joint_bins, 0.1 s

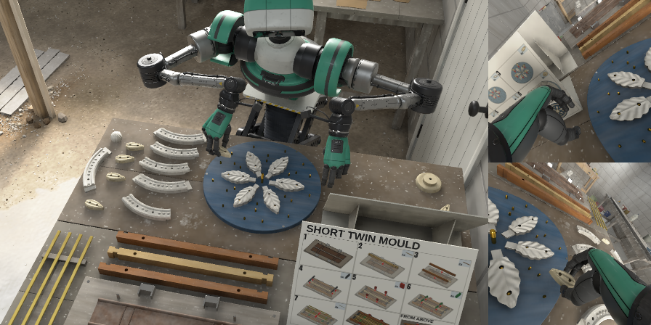R joints 96 35 -76 127 54 -107 93, 455 -46 66, 0 0 -100, 98 -19 0, 24, tips 15 27 124, 24 65 125, 6 66 125, -10 42 56, -22 42 51. L joints -23 92 53 133 71 -84 62, 456 322 111, -2 -1 -100, -95 -31 2, 39, tips 15 -20 125, 24 -74 126, 6 -74 126, -10 -41 66, -21 -39 60. Torso joints 163. Base. Camera 1527 523 1309, -62 -28 -73, -42 91 1

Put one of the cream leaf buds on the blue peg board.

137 117 120 120 134 130 140 23 128 128 128 128 128 128 128 128 128 128 128 128 128 128 128 129 122 130 117 138 134 97 104 128 128 128 128 128 128 128 128 128 128 128 128 128 128 128 127 128 128 128
